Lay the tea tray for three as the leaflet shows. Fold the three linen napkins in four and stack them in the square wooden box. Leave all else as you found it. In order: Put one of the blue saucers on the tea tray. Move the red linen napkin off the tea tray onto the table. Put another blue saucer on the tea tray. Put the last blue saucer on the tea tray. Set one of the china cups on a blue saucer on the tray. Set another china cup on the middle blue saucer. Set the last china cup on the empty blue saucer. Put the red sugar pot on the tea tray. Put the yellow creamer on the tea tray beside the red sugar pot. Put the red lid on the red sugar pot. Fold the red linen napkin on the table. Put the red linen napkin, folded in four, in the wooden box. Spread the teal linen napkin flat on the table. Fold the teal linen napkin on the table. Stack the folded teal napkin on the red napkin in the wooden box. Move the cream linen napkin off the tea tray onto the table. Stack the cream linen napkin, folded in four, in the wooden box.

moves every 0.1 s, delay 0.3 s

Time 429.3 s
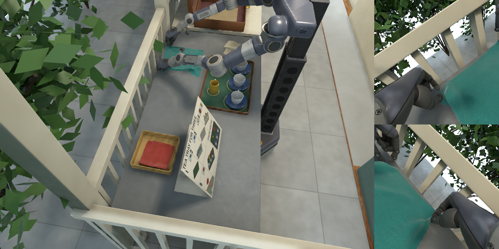C555 R462808650481598496404481481000t514540626i516552626m506544567r490541560l479540554e569736671 L451810589480596521592525471001t515465624i516440625m506457574r490460566l478461560e534738516

L499500498t500504500
L498501497t499504500
L496501497
L494501496
L493501495
L493501495t498502501
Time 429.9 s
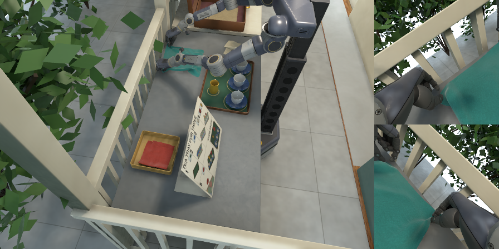C555 R462808650481598496404481481000t514540626i516552626m506544567r490541560l479540554e569736671 L450810588481596522592525471004t516467624i516440625m506457574r490460566l478461560e534737517

L494501495
L494501496
L495501496t498502501e497494510
L496501497e498495509
L498501497e499498506
